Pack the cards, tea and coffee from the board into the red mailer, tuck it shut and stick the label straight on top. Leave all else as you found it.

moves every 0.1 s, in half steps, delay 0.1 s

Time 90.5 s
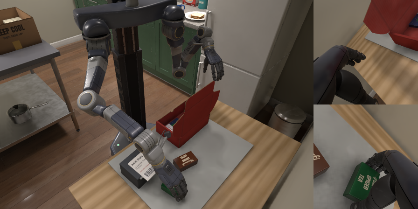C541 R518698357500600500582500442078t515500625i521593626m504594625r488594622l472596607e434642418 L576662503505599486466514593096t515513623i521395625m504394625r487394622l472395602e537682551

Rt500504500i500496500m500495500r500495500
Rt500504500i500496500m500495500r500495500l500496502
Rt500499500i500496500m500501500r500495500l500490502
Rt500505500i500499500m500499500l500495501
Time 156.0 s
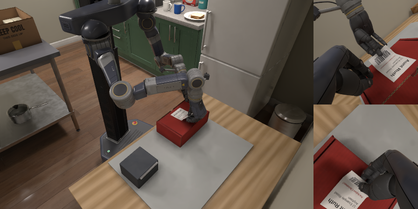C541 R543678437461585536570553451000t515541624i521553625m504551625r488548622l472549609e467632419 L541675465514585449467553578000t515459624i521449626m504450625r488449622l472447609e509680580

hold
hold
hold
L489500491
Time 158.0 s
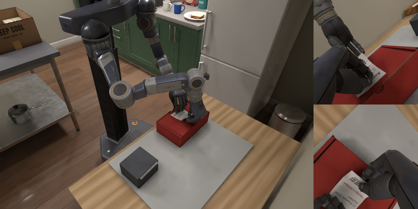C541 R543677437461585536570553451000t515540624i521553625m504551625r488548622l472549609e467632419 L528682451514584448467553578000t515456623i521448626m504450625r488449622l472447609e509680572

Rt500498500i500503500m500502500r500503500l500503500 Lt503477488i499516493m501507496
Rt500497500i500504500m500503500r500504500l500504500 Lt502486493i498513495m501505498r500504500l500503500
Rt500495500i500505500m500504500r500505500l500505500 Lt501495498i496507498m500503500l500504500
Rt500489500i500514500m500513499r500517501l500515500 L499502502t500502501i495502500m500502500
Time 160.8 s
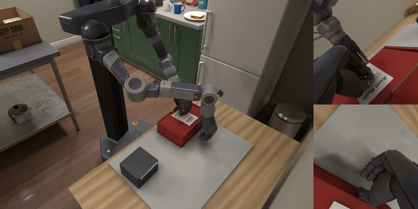C541 R556691425461585536563553443021t515530624i521566625m504567625r488566622l472569609e480631428 L535682444514584448468553578000t513456621i522451625m503451624r488454621l473451609e519676565

Rt500494501 L532506467t502497500i499504499m501501500r500500501l500501500
L531504471r500499500
Rt500494501 L527500476t502499501i499506498r500501500
R496498502 L524492480r500501500
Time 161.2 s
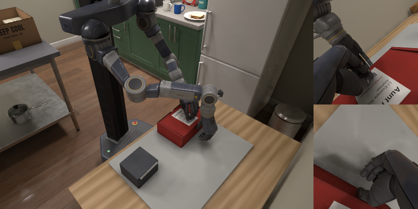C541 R556692425461585536563553443022t515530624i521566625m504567625r488566622l472569609e480631428 L542682437514584448468553578000t513455622i522450626m504450625r488451621l472451609e525671560

R498488493t500493501e504488498 L514476496r501500500
R498478483e505480497 L502458510t503497499i499504498r500499500l500496500
R498472480t500501500 L497460513t503496499i499505498
R498474483t500503500 L498472512t503494498
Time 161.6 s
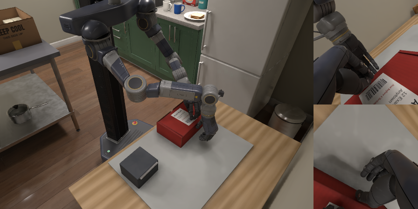C541 R556689422461585536562553443028t515523625i521566625m504567625r488566622l472569609e480628427 L545676436514585449467553578000t513454622i522449626m504449626r488451621l473450609e528669559

R499484489 Lt503494498i499507497m501504498
Rt500502500 Lt503493498
L499500502t503492497i498508497r500500499
Lt503495498i498506498m500504498
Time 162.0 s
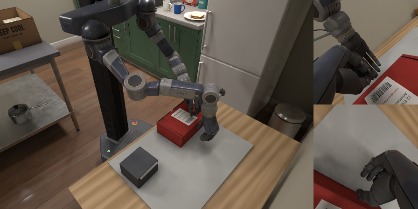C541 R556686420461585536563553443025t515527625i521566625m504567625r488566622l472569609e481627427 L545674437514585449467553578000t513453622i522449626m504449626r488451621l473448609e529669559

Lt501503500i499502499m499502499r500499500
Li500503499m499501499
R488490496498500496500t500493500i500508500m500508500r500508500l500508500 L499496507t501505501i501499500m500498500r500496501l499497501
R467478484492498488500t500487500i500513500m500513500r500512500l500513500 L502494520502500501500t501516502i501487502m499487501r500490501l498491502
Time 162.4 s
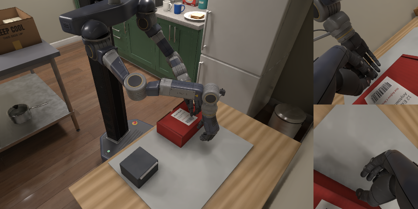C541 R555686419462585535563552443027t515526625i521568625m504568625r488568622l472571609e479627425 L545674437514585449467553578000t513456622i522449626m503449626r488449621l472447609e529669559

R442470479491496485500r500512500 L504490539504500501500t501527502i501479502m500477501r500480501l499476501e510498529
R420466484494494488500 L508482563506500499500t501527501i500476501m500477500r500478500l501476499
R408468490495492491500 L514478581507500501500i499483499m501486499
R407470494496492492500e403510467 L515478592510498503500i499490498m501492499r500489500l501491499
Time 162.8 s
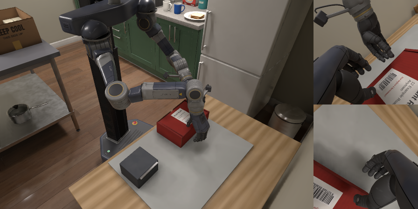C541 R539679415469591528570542443050t515514625i521579625m503579625r488580622l472582609e458631414 L547671450514587452467550580045t514484624i522424627m503424626r487426622l472422610e529670569

R409470495498494493500e406504476 L516478595510498503500r500494500
R408470492497494495500 L516476595510500503500t501500500i499499499l500498500
R409468495497492495500 L517476594510500503500e497496557
R409468501496492492500 L516478595510500503500e496494556
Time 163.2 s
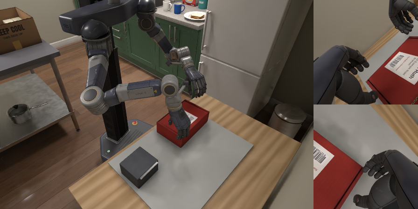C541 R519673413473593524575536445050t515514625i521579625m503579625r488580622l472582609e436633410 L551666471512590458465543583051t515486624i521420626m504420626r487420622l472418610e527670582

R410466507496492492500 L515478592509500502500e494494555
R410464512495492493500 L515478587509498502500
R415464516495492493500 L513482573509498502500
R420466520495490493500e421502521 L509488549506500502500
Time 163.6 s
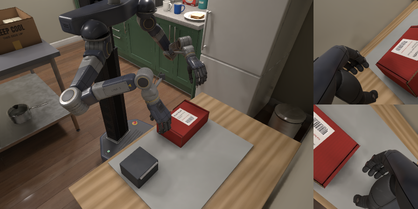C541 R499665415479596519581528448050t515514625i521579625m503579625r488580622l472582609e415635413 L554661490511593464463538585050t515486624i521421625m504420626r487420622l472418609e525670592

R435472517497492495500 L504494527
R457480512498496496500
R479490506
R493496502500498500500
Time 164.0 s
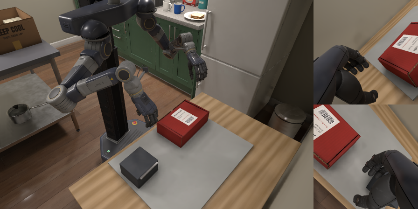C541 R489661417481597516584524451050t515514625i521579625m503579625r488580622l472582609e405636417 L554661493511593465464536586050t515486624i521421625m504420626r487420622l472418609e525669594

hold
hold
hold
hold
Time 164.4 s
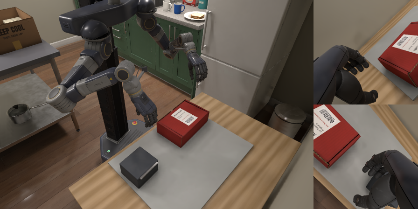C541 R489661417481597516584524452050t515514625i521579625m503579625r488580622l472582609e404636417 L554661493511593465464536586050t515486624i521421625m504420626r487420622l472418609e525669594

hold
hold
hold
hold
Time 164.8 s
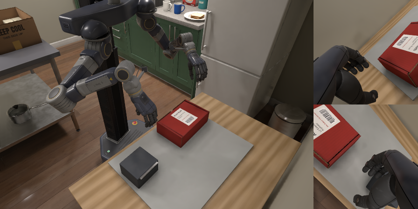C541 R489661417481597516584524452050t515514625i521579625m503579625r488580622l472582609e405636417 L554661493511593465464536586050t515486624i521421625m504420626r487420622l472418609e525669594

hold
hold
hold
hold
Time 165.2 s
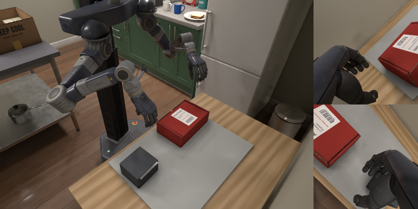C541 R489661417481597516584524452050t515514625i521579625m503579625r488580622l472582609e405636417 L554661493511593465464536586050t515486624i521421625m504420626r487420622l472418609e525669594

done
